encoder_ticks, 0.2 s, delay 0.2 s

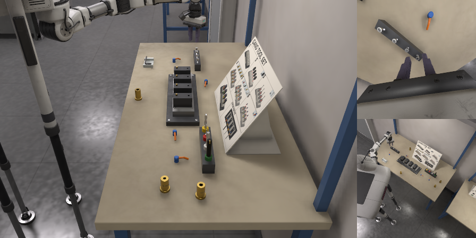R joints -33 92 88 57 89 94 128, 902 53 976, -1 0 -100, -47 88 0, 30. Torso joints 681. Base. Camera 122 -1378 1610, 35 74 -57, 90 -44 0
1673,3099,3045,2693,3061,3116,3509,30,681,0,0,2048

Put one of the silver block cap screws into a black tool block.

1717,3078,3060,2593,3077,3088,3495,30,681,0,0,2048
